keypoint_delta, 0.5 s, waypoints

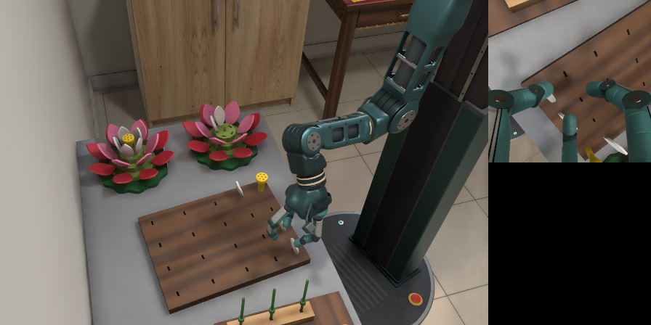R 130 943 651, -29 95 -11, -78 -17 61, 46, tips 0 -32 153, 27 16 153, -27 16 152. Base. Camera 1057, 2 74 68, 100 -3 0

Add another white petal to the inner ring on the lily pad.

R512548502499498499506502494t500500500i500500500m500500500 B500500500
